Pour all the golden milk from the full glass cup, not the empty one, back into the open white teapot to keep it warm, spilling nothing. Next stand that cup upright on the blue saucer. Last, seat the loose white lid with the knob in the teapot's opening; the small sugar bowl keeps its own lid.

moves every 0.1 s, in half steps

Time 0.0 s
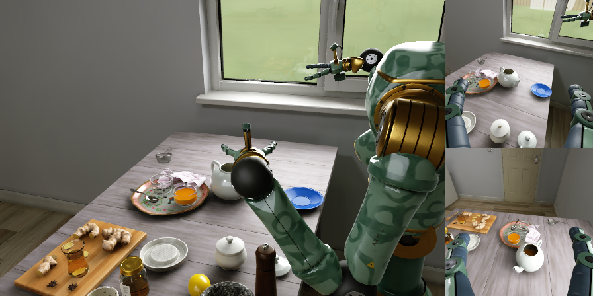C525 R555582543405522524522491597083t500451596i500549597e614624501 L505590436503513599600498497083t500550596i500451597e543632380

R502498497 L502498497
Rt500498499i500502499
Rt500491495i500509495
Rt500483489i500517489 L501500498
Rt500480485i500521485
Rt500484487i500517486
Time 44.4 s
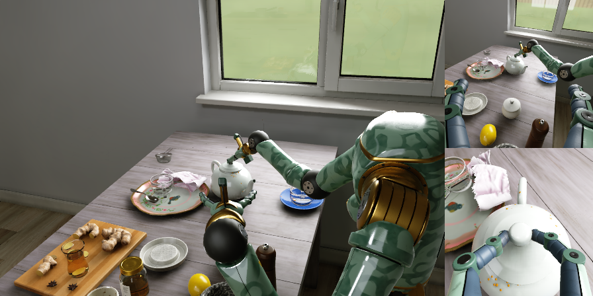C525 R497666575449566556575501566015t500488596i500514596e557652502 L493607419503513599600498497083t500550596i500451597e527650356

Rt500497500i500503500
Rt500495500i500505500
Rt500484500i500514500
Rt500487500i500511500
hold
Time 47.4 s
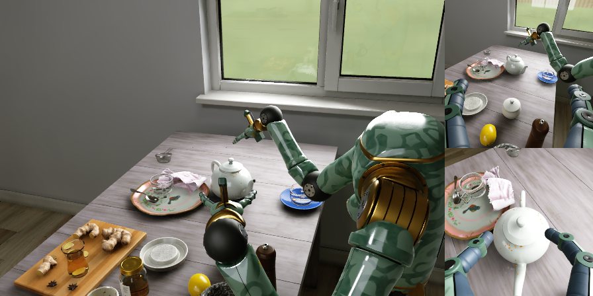C525 R506642565449566556575502566045t500472597i500528597e557653501 L493607419503513599600498497083t500550596i500451597e527650356

hold
hold
hold
hold
hold
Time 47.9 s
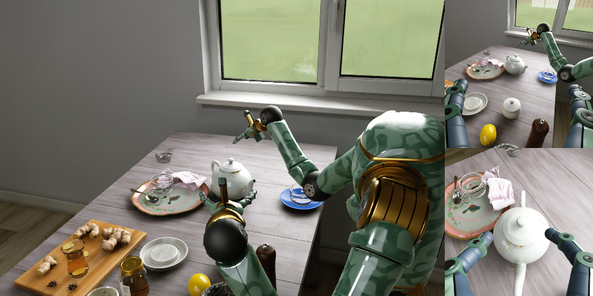C525 R506642565449566556575502566045t500472597i500528597e557653501 L493607419503513599600498497083t500550596i500451597e527650356

done
